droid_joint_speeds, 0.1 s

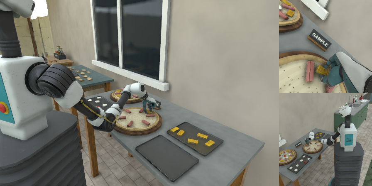R joints 32 9 79 -9 -77 27, 594 -343 41, 0 0 -100, 87 -49 0, 12, tips 14 27 124, 15 64 125, 6 44 68, -10 41 60, -21 40 55. Torso joints 396. Base. Camera -414 -672 585, 87 34 -36, 37 -93 0

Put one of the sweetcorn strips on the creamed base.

[0.00, 0.00, 0.00, 0.00, 0.00, 0.00, 0.89, 0.010, -0.020, 0.000, 0.000, 0.010, 0.000, 0.000, 0.000, 0.000, 0.000, 0.000, 0.000, 0.000, 0.000, 0.000, 0.000, 0.000, 0.000, 0.00]
